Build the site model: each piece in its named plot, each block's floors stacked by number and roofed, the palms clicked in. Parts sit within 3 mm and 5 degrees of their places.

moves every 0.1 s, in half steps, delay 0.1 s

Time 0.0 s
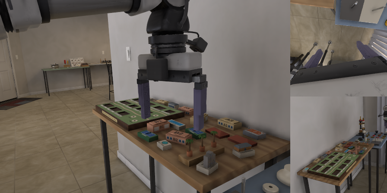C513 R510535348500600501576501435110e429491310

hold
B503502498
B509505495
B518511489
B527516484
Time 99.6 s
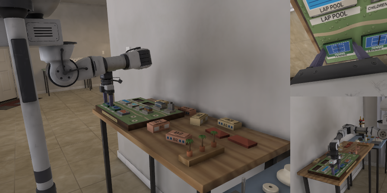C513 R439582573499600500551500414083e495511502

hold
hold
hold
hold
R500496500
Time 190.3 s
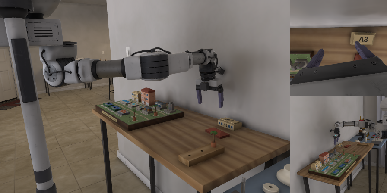C513 R575568495512598512567501426099e506513421

R556534435500526500500
R545526446500520500500
R529516464498514499500e500502503
R515508484
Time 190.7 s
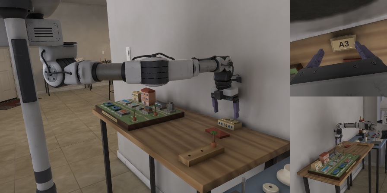C513 R589577479514599510549502413099e506518421

R506502495
R501502498500502500500
hold
hold
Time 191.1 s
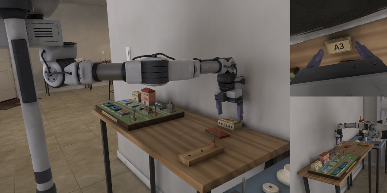C513 R591578477515599509546501411099e507518422

R500504500
R500508500
R500518500
R500528500
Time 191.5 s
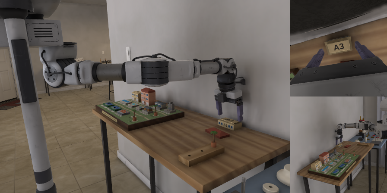C513 R591579477515599509546501411099e507518422

R502532501
R500530503
R499522502
R500512500
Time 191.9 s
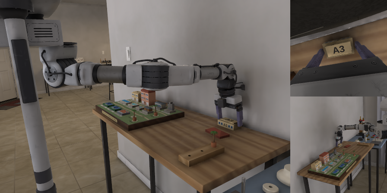C513 R591585477515599509546501411099e507522422

hold
hold
R500500500500500500481
hold
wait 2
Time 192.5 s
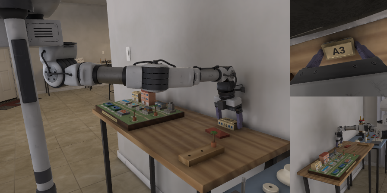C513 R591587477515599509546501411099e507523422

hold
hold
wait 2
R499490502
R494478505
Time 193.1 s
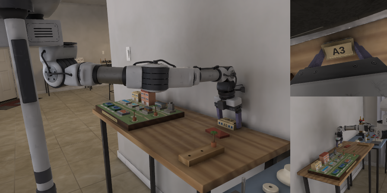C513 R591587477515599509546501411089e507523422

R483456520e499470494
R469436534e499460492
R457430550500498500500e496462492
R449434559e498464499
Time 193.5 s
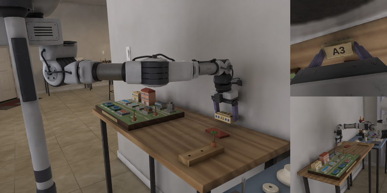C513 R587578481515598509546501411089e506517421

R445434567e501462508
R441438569e500468510
R441434569e502462517
R443436567e501462518
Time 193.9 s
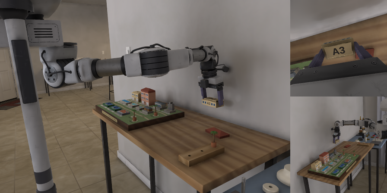C513 R575564495515598509547501412089e506510422

R441442569e502464524
R441446573500498500500e503466530
R437458575e505474536
R435470577e506482539
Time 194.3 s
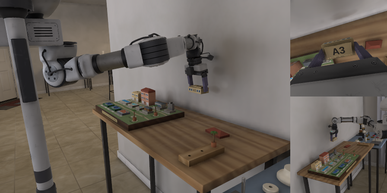C513 R562551510515598509547501412089e507501428

R433484580e506486545
R432494581502498501500e507490548
R432500581e506490552
R433500580
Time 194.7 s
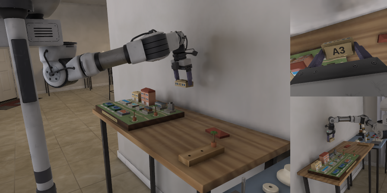C513 R547546527515599509548501412089e508498437

R430500580
R430500580
R432500581500498500500e499492569
R432498581e495490574
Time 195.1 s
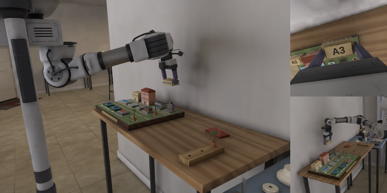C513 R532547545515599509548501412089e509497451

R432498581e491492576
R433500580e488496576
R430500580e484496578
R430498580500498500500e480498580
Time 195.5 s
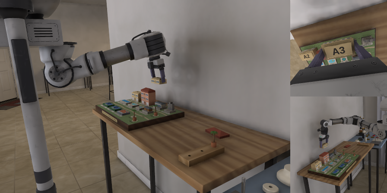C513 R518547561514599509549501413089e507496467

R432500581e475500584
R433502580e471502583
R433510580e467508580
R434522578e464512578
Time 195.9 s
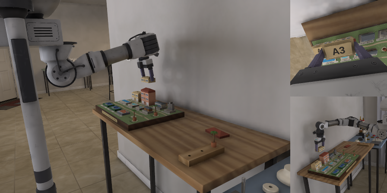C513 R501547580514599508549500413089e502495486

R439538572502498501500e466520569
R449552559e471526556
R467556538
R483550520
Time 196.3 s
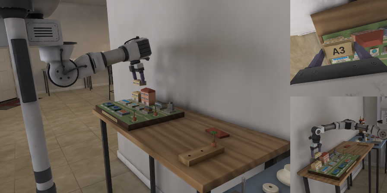C513 R488555596513599509550501413089e494500501

R492534507
R498518503
hold
hold
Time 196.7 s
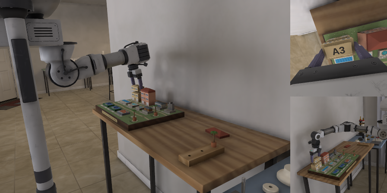C513 R485563598514599509550501413089e493504504

hold
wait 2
R501502498
R501506498
R500510500
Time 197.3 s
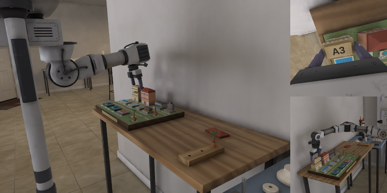C513 R486563598514599509550501413089e493504504

R500512500
R500512500
R500510500501500498500
R500508500
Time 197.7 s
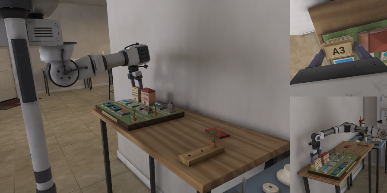C513 R486566598514599509550501413089e493506504

R500508500
hold
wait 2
R499502502500500500510
hold
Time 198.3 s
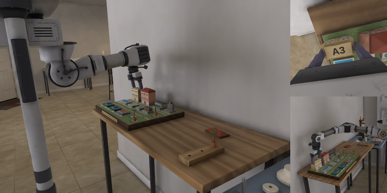C513 R486567598514599509550501413089e494506504

hold
R500502500
hold
hold
hold
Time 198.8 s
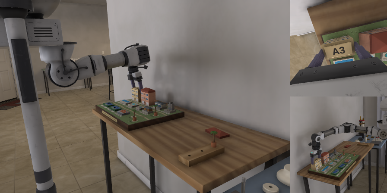C513 R486567598514599509550501413091e493506504

hold
R500494500
R500484500
R500466500e497480500
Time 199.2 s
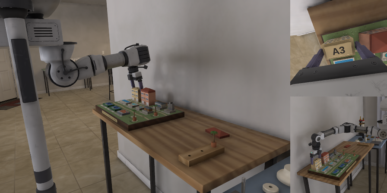C513 R486566598514599509550501413099e493506504

R501446498e496468499
R504440495e498468493
R508452486e504476488
R518468469499502502500e517482468
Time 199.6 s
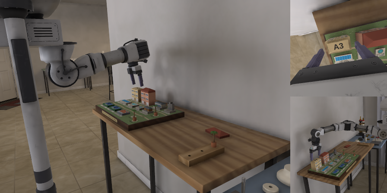C513 R486555598514599509550501413099e493501503

R532484447e530488450
R543494430499502502500e539494432
R548498419498502503500e540496420
R552500414498502503500e538500416
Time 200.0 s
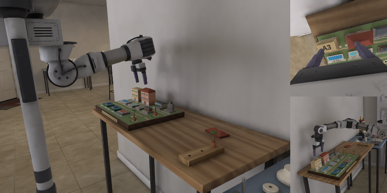C513 R493552585513599508549501413099e499498493

R553500409498502503500e533498412
R553502409498504503500e527498413
R553500409498504503500e523502412
R553500409498502503500e517502413
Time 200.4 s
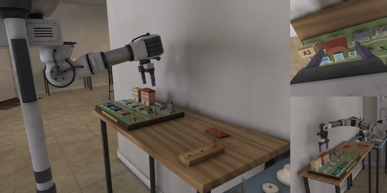C513 R505552565511599507547501412099e506498474

R554500411498502503500e512500414
R553500412498504503500e508504416
R551500411498504503500e503506415
R553502409498502503500e498502419
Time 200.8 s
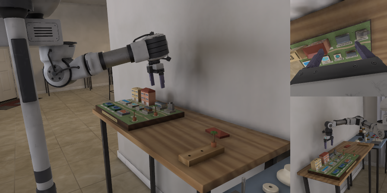C513 R517552546509599506545501411099e509498454

R554502411498502503500e494502421
R554502411498502503500e492506424
R553506409498502503500e489508427
R551512411498504503500e487512430
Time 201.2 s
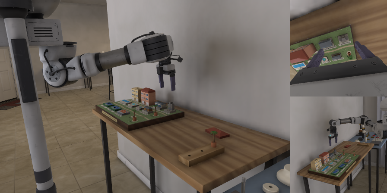C513 R529553526507600505544501410099e508499437

R551520411498504503500e485514436
R553526412498502503500e484516441
R552532414498502503500e483520442
R551538415e484526448
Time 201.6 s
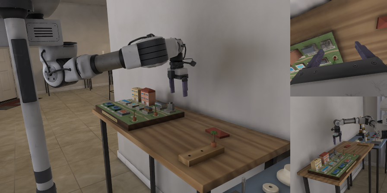C513 R541557507505600503542501409099e505502422

R551540415499504502500e483524452
R551540415498504503500e482522457
R549540414498502503500e483520462
R551542415499502502500e484522465
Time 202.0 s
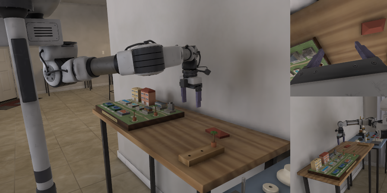C513 R551565490503600502540501408099e502508411

R551542415499502502500e488522473
R549540417498504503500e490522480
R549538417e492520484
R545534424499502502500
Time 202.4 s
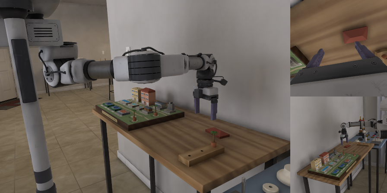C513 R562574472501600502538501408099e499513405

R537526438
R524518458499502502500
R513508480
R505502494
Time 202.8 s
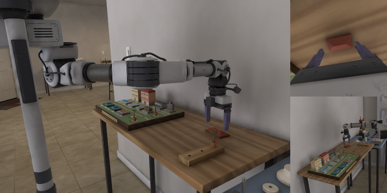C513 R570580458499600501537501407099e498517403

hold
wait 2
R500504500
R500508500
R500518500
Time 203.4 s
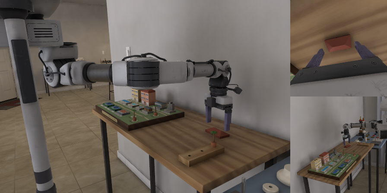C513 R570581457499600501537501407099e498517403

R500526500
R500532500e499510502
R500530500
R499520502
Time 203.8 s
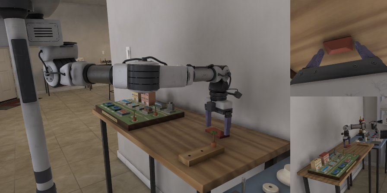C513 R570586457499600501537501407099e498519404

R500514500
hold
hold
R500498500500500500481
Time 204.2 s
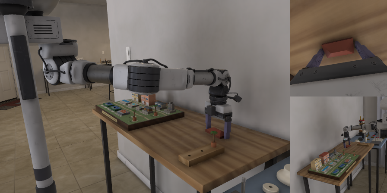C513 R570589457499600501537501407099e498521404

R500500500
hold
hold
hold
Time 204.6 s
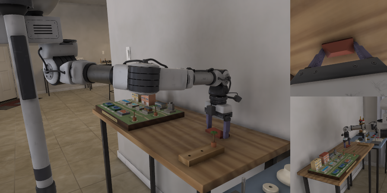C513 R570589457499600501537501407089e498521404

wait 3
R499490502
R495478506
R486456522
R477438540501498498500
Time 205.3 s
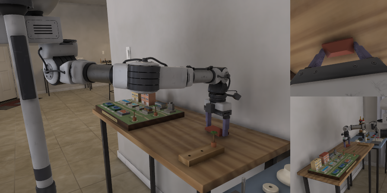C513 R569586458499600501537501407089e498520404

R468432556
R460434567500498500500
R455436574499498502500e512460521
R455436576e514456528
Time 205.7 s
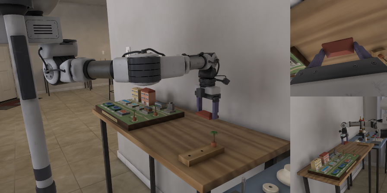C513 R562571471500600501538501408089e499514405

R455438576502498501500e514462531
R454442578502496501500e513468532
R453446580e516472539
R451454583500498500500e516476542
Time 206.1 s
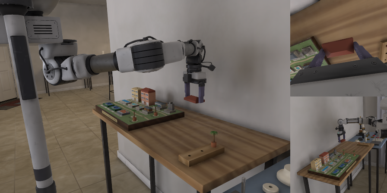C513 R552558488499600501540501408089e502505411

R449470585500498500500e519482549
R449486589500496500500e519488554
R447496591e518494556
R446498592502498501500e518494563
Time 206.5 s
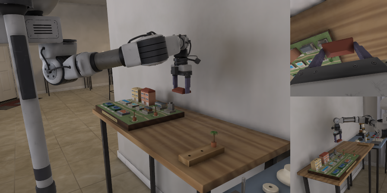C513 R540552507500600500542500409089e505501422

R445500591502496501500e517498568
R446500589e515498571
R447500591500498500500e512500574
R447500591500498500500e509496579
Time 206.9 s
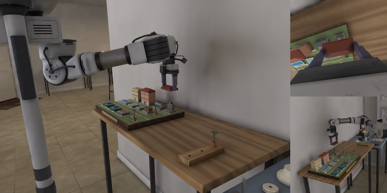C513 R528552527499600501544501410089e509500436

R447500591500496500500e505496581
R447500591e500498580
R447500591e496498582
R445500591502498501500e491496586
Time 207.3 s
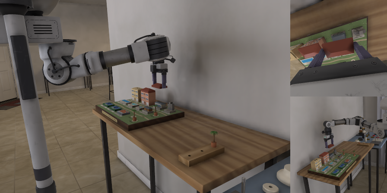C513 R516552547499600500545501411089e510499454

R445498591502496501500
R447498591501496498500
R447500591
R446500589500498500500e470500590
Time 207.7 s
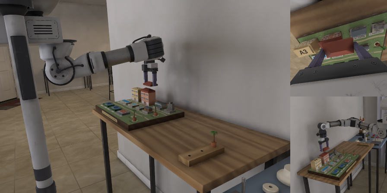C513 R504552567499600500547501412089e507499474

R446500589500496500500e464498588
R447500591e458502586
R451504586503498500500e456506582
R454508578e456508572
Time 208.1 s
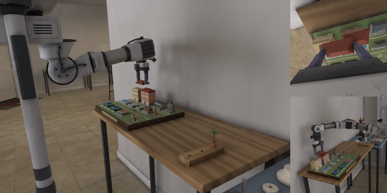C513 R492552587499600500549501413089e499500494

R464518558500498500500e463512557
R477528538500498500500e475516536
R491528518e490514517
R498518506
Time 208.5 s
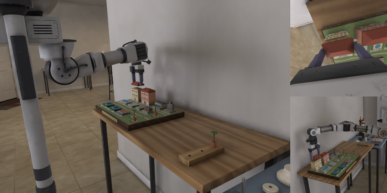C513 R485557598498600500550501413089e491502507

R500508500
hold
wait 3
R500502500
R500506500
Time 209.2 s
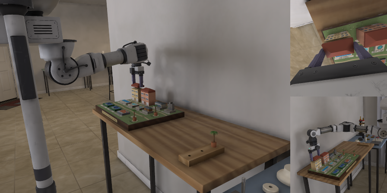C513 R485559598499600500550501413089e491504507

R500510500
R500512500
R500512500
R500512500
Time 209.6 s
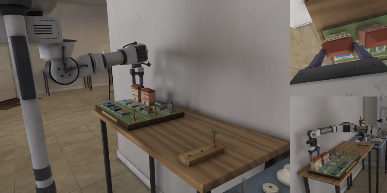C513 R485561598499600500550501413089e491505507

R500510500
R500508500
hold
hold
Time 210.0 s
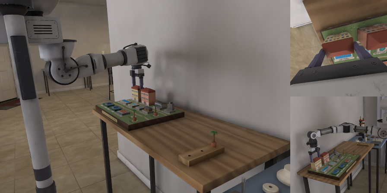C513 R485563598499600500550501413089e491506507

hold
R500504500500498500510
hold
hold
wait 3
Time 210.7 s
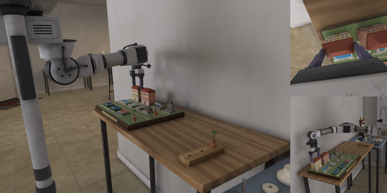C513 R485563598499600500551501414089e491506507

hold
hold
R500492500
R500482500
